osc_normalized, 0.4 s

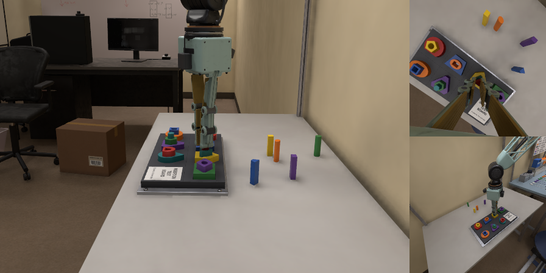R 757 230 83, 0 -2 -100, -5 -100 2, 14. Base. Camera 246 -591 378, 51 81 -29, 85 -53 1

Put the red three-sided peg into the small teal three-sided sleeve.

[0.000, -0.001, -0.041, 0.000, 0.000, 0.000, 0.91, 0.000, 0.000, 0.000]
